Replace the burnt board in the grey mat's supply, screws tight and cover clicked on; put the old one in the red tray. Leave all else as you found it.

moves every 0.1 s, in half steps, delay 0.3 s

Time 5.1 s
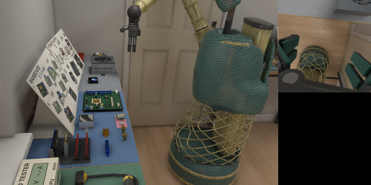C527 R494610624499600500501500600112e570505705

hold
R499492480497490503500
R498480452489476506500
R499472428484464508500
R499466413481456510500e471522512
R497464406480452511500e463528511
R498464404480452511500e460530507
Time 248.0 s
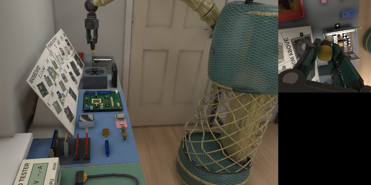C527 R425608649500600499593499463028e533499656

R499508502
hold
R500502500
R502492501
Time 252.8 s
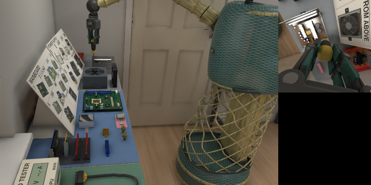C527 R427608648500600500414500551028e532511692

R497510497501614498500e497486455
R496510498501614498500
R496510498499614497500
R496510500500614500500
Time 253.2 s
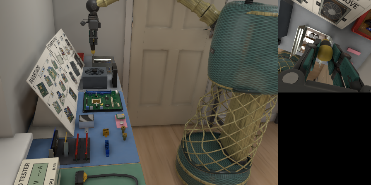C527 R427608648499600500481500598028e533506683

R496510500500614500500e498490452
R497510503500614500500e499492454
R497508503500614500500e501492451
R498508504500616500500e500494448
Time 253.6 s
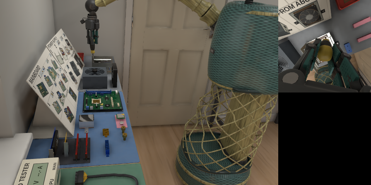C527 R426608647500600500561500579029e533502672

R498508504502616501500e500494446
R498508504502614501500
R500508504502614501500
R500508504502588501500
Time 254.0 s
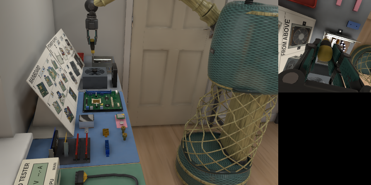C527 R425608648500600500600500505029e533500661

R501508503500542500500
hold
hold
hold
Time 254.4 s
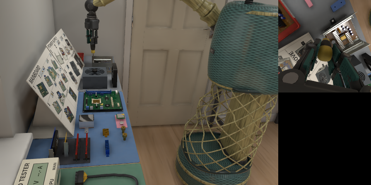C527 R425608649500600500575500433028e533499651

R501498498
R501488498501494498500
R501486498500454500500
R502490496500410500500e500498548
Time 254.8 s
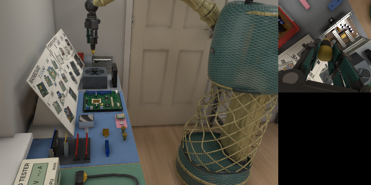C527 R425608649500600500571500430028e533499650

R502496496500392500500e498502558
R502500496498388499500
R504500495498388499500
R504498495498388499500
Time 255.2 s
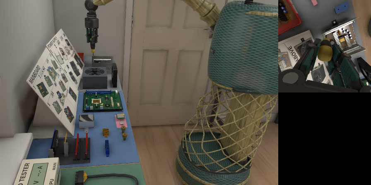C527 R425606648500600500591500459028e534498654

R505496498498390499500e500510554
R505498498500388500500
R505498498500388500500e500516554
R505498498498388499500
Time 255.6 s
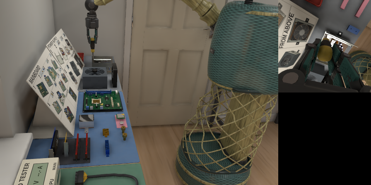C527 R425606648500600500591500542028e533499666

R504498500498388499500
R504498500500386500500
R506498500500388500500e498522547
R506498500498388499500
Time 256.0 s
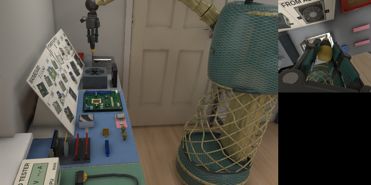C527 R426606647500600500529500596028e533502678

R505498504498390499500
R502498505500392500500
R501498503500394500500e498526536
R501498503500394500500
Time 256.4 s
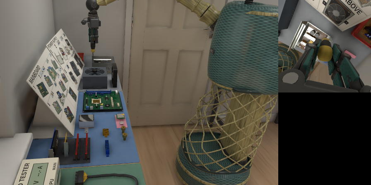C527 R427605648500600500446500584028e533507687

R500498506498392499500
R500498504498394499500e499528530
R498498504498396499500
R497496503500396500500
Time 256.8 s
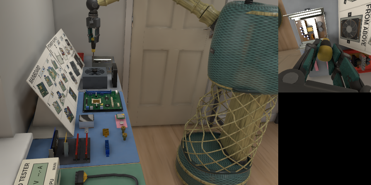C527 R427605649500600500402500518028e533512695

R495498502499420502500
R498498499500462500500
R501498498500490500500e500508506
hold
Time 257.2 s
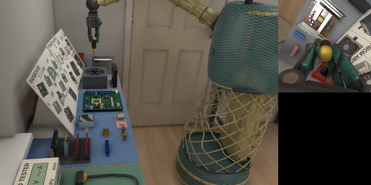C527 R427605650500600500419500442028e532518700

hold
hold
R501508503
R500516504
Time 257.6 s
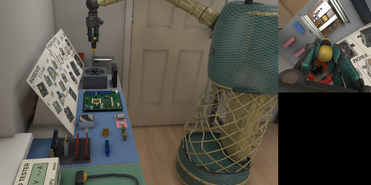C527 R427605650500600500430500429028e532519701

R501518503
R500512500
R501508498
R501508498500506500500
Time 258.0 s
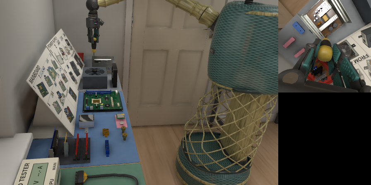C527 R427606651500600500430500429028e532520701

R503510499500542500500
R505510498500582500500
R506510496500602500500e502478484
R505510493500608500500e501480481
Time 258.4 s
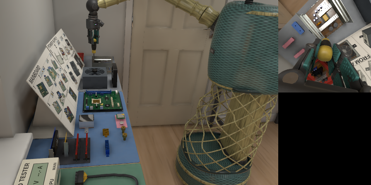C527 R427608651500600500428500430028e532520701

R503510493501608498500e500478474
R503510493502608501500e499476470
R501510492502610501500
R500510494500610500500
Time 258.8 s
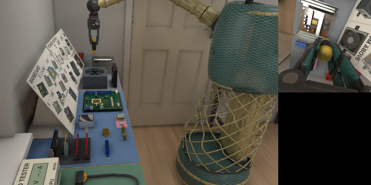C527 R428608650500600500400500493028e532515698

R498510495501610498500
R496510494501612498500e496482457
R496510494503614499500e497484455
R495510496503612499500e497484454
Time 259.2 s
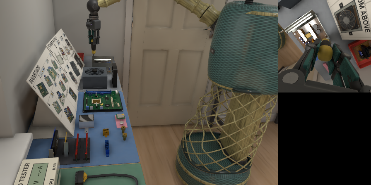C527 R428608649499600499426500568028e533509691

R494510498500612500500
R494508500500614500500
R494508500502614501500
R496508500503614499500e498488447
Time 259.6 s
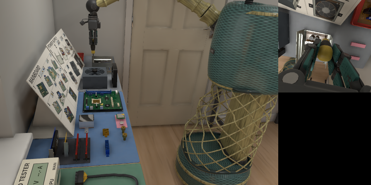C527 R427608648500600500502500600028e533505681

R497508503502614501500e498490452
R497508503502614501500e500492448
R497508503502616501500
R497508503502614501500
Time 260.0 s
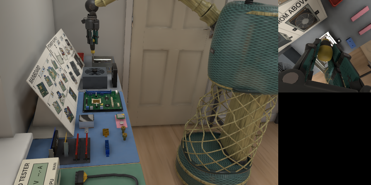C527 R426608648500600500577500564028e533501670

R498508504502614501500
R500508506502614501500e500498446
R500508504502588501500e501500461
R501506503502542501500
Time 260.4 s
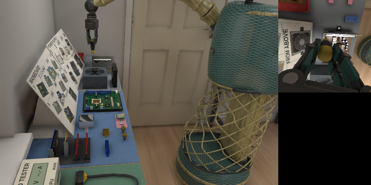C527 R425608648500600500599500484028e533500659

R500506500502512501500
hold
hold
R500496500
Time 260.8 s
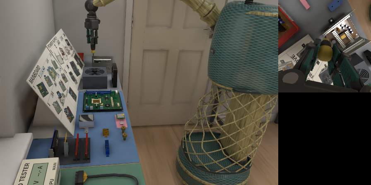C527 R425608649500600499571499430028e533499651

R500488500502492501500
R501486498502452501500
R502490494500410500500
R502496494498392499500
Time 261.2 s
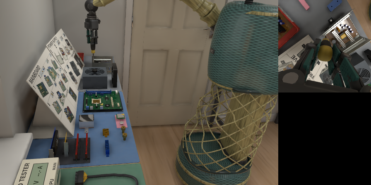C527 R425608649500600499571499430028e533499651

R502500496498390499500e497504559
R502498494498390499500
R504496495498388499500
R506498496498388499500
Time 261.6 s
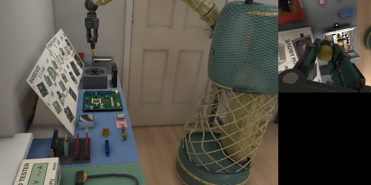C527 R425606649500600500598500479028e534498658

R505498498500388500500e500514554
R505498498500388500500
R505498498498388499500
R505498498498388499500
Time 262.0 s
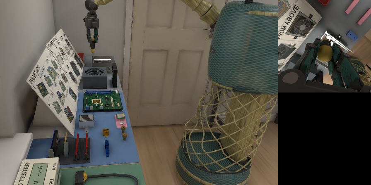C527 R426606648500600500580500560028e533500669

R506498500498388499500e500520552
R506498502498388499500
R505498504500390500500
R506498502500392500500e500524541
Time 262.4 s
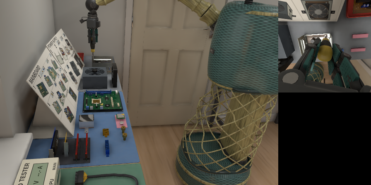C527 R427606648500600500507500600028e533503680

R504496502498392499500
R502498505498392499500
R500500506498394499500
R500498506500394500500e499528534
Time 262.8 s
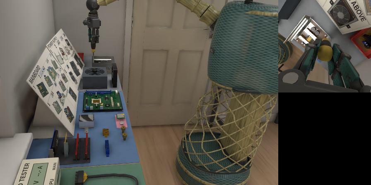C527 R428605649500600500430500572028e533508690

R498498504499394502500
R497498503497394501500
R495498502498396499500
R497498503500422500500e494524515
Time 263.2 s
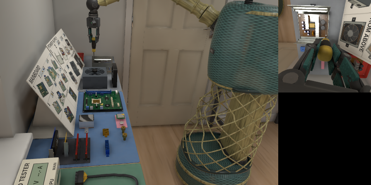C527 R428605650500600500400500498028e533514697

R498498499500462500500
R501498498
hold
hold
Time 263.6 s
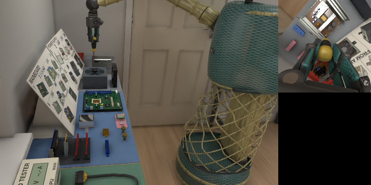C527 R427605651500600500426500432028e532519702

R501508498
R501518498
R501518498
R501512498
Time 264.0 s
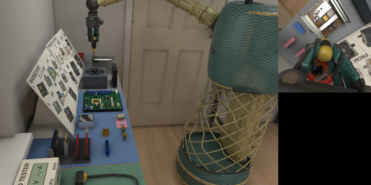C527 R427605651500600500429500429028e532520702

R501508498
R503510499502506501500
R503510499500542500500
R503510497500582500500
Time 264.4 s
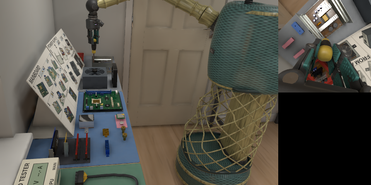C527 R427608651500600500429500429028e531521702

R504510495500600500500e501482483
R502510494502606501500e500480478
R502510496500608500500e500478474
R500510494500610500500e499476470
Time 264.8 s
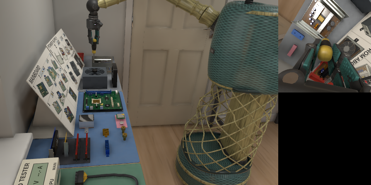C527 R427608650500600500411500454028e532518700

R500510494502610501500e500476468
R498510495503608499500e498478462
R497510497502608501500e498478462
R497510497502612501500
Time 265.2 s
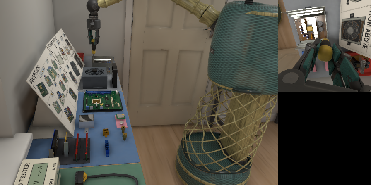C527 R428608649500600499406500533028e532513695

R496510498502614501500
R496510498501614498500
R496510498501614498500e498484452
R496510498503616499500e498486452
